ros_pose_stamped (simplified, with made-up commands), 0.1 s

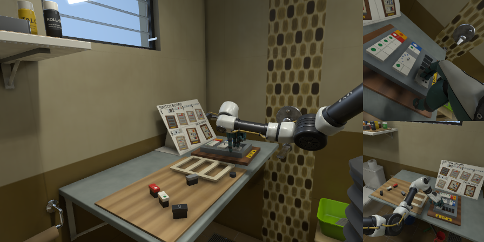R 411 -628 69, 0 -5 -100, -30 -95 5, 56, tips 15 10 124, 23 81 125, 6 81 124, -10 40 66, -21 39 60. Base. Camera 367 400 393, 28 -94 -18, -96 -27 -4
pose: {position: {x: 0.4114, y: -0.6283, z: 0.0691}, orientation: {x: 0.988, y: -0.151, z: 0.005, w: 0.024}}
gripper: {position: 0.0558}
thumb: {thumb_x: 0.0148, thumb_y: 0.0104, thumb_z: 0.1245}
index: {index_x: 0.0230, index_y: 0.0811, index_z: 0.1250}
middle: {middle_x: 0.0061, middle_y: 0.0814, middle_z: 0.1242}
ring: {ring_x: -0.0099, ring_y: 0.0399, ring_z: 0.0660}
little: {little_x: -0.0210, little_y: 0.0387, little_z: 0.0599}
base: {forward: 0.0000, left: 0.0000, turn_left: 0.000}

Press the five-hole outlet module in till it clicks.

pose: {position: {x: 0.4099, y: -0.6253, z: 0.0638}, orientation: {x: 0.989, y: -0.150, z: -0.001, w: 0.002}}
gripper: {position: 0.0600}
thumb: {thumb_x: 0.0149, thumb_y: 0.0097, thumb_z: 0.1245}
index: {index_x: 0.0250, index_y: 0.0860, index_z: 0.1260}
middle: {middle_x: 0.0061, middle_y: 0.0864, middle_z: 0.1272}
ring: {ring_x: -0.0099, ring_y: 0.0398, ring_z: 0.0660}
little: {little_x: -0.0208, little_y: 0.0392, little_z: 0.0596}
base: {forward: 0.0000, left: -0.0001, turn_left: 0.000}
